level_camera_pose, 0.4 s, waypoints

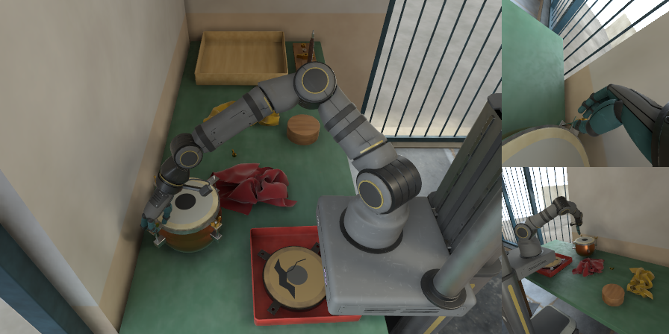R -227 766 532, -9 99 11, -70 2 -71, 13, tips 12 26 105, 18 52 105, 4 53 105. Base. Camera 945, 0 73 69, 100 0 0
R443692383491599511430502429013t500500500i500500500m500500500 B500500500

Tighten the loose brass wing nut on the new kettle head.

R439693385473596496514500401013
